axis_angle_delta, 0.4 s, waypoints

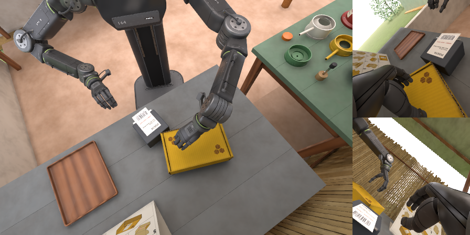R 445 -146 157, 73 43 -53, 46 27 85, 23, tips 13 22 104, 18 57 105, 3 57 105, -10 58 103, -23 59 92. L 629 124 149, -2 7 -100, -30 95 7, 61, tips 13 -2 105, 17 -76 105, 4 -77 105, -10 -77 102, -23 -78 91. Base. Camera 817 88 800, -38 1 -92, 16 99 -6

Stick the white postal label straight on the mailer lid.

right position: -2.1 5.7 -3.2; rotation: -0.03 -0.39 0.92 1.1; thumb: 0.0 0.0 0.0; index: 0.0 0.1 0.0; middle: 0.0 0.0 0.0; ring: 0.0 0.0 0.0; little: 0.0 0.0 0.0
left position: 0.0 0.0 0.0; gripper: 6.2; thumb: 0.0 -0.1 0.0; index: 0.0 0.0 0.0; middle: 0.0 0.1 0.0; ring: 0.0 0.0 0.0; little: 0.0 0.0 0.1
base: 0.0 0.0 0.0
